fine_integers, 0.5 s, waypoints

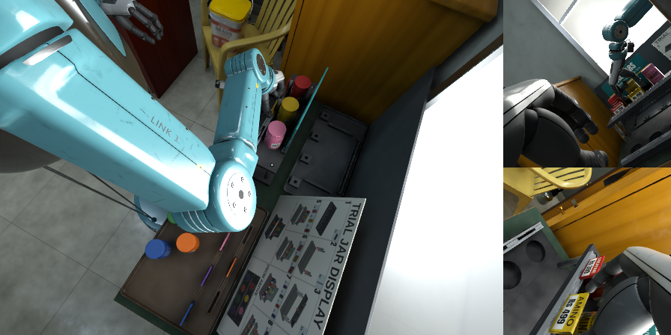R 420 -221 1034, 13 -31 -94, 91 42 -1, 42, tips 15 7 124, 15 86 125, 6 44 73. L 246 141 1079, 42 -52 -74, -48 57 -67, 22, tips 15 -28 125, 21 -65 125, 4 -65 126. Base. Camera 85 -481 1578, 27 24 -93, 79 -61 7
42035,-22067,103407,15284,24007,-2830,4217,1518,747,12439,1468,8566,12522,623,4363,7327,24586,14091,107943,-9240,25681,-9829,2172,1483,-2823,12467,2086,-6503,12549,403,-6487,12575,0,0,0

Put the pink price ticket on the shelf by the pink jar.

36664,-23519,106172,15278,24014,-2831,4198,1515,741,12440,1472,8590,12522,624,4366,7408,24586,14094,107950,-9324,25596,-9826,2091,1492,-2862,12471,2082,-6424,12547,405,-6490,12571,0,-4,-3
